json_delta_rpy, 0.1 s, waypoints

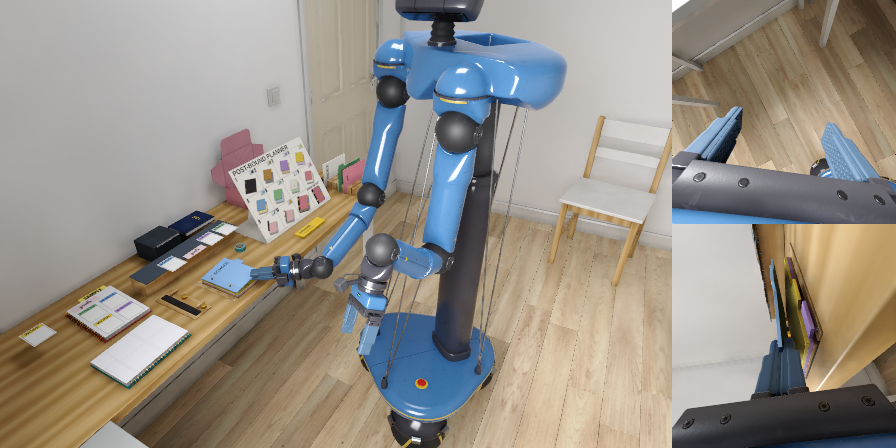R 636 -23 34, 96 -28 -8, -11 -6 -99, 3. L 444 457 142, 39 25 -89, 10 -97 -23, 94. Base. Camera 677 1200 919, -22 -83 -51, -96 28 -4

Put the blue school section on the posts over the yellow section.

{"right": {"position": {"x": 0.0, "y": 0.1, "z": -0.2}, "rotation": {"roll": 0.5, "pitch": 0.2, "yaw": -0.3}, "grip": 0.00}, "left": {"position": {"x": -0.1, "y": 0.0, "z": 0.4}}, "base": {"forward": 0.5, "left": -0.4, "turn_left": 0.0}}
